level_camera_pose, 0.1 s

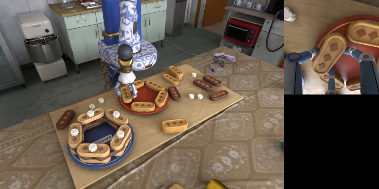R -83 639 817, 0 100 0, 97 0 25, 67, tips 0 -43 147, 36 20 147, -35 20 146. Base. Camera 706, 0 62 78, 100 1 0
R479660454500600500597500525067t500500500i500500500m500500500 B500500500

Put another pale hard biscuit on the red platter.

R479663454500600500597500525052t500506498i495494499m505494499
